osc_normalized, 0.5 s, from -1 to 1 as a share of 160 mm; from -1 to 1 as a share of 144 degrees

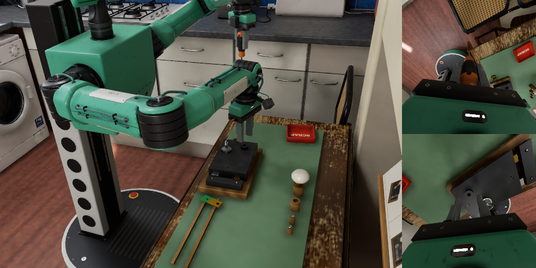R 537 -25 859, -1 0 -100, -35 -94 0, 38. L 422 367 1022, 1 -1 -100, 81 -59 1, 31. Base. Camera 786 -1013 1469, -32 80 -51, 94 35 -5

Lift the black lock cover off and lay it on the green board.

[0.007, -0.002, -0.191, 0.001, -0.003, 0.002, 0.31, 0.000, 0.000, 0.000, 0.000, 0.000, 0.000, 1.00, 0.000, 0.000, 0.000]
